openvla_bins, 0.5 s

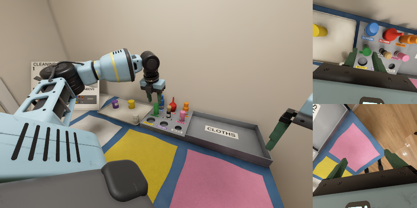R 284 112 216, 0 87 50, 57 41 -71, 110. L -8 -17 625, 10 75 65, 90 21 -38, 44. Base. Head 55 30. Camera 408, 0 -87 -50

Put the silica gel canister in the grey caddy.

128 128 128 128 128 128 255 69 137 105 130 128 129 102 128 128 128 128 128
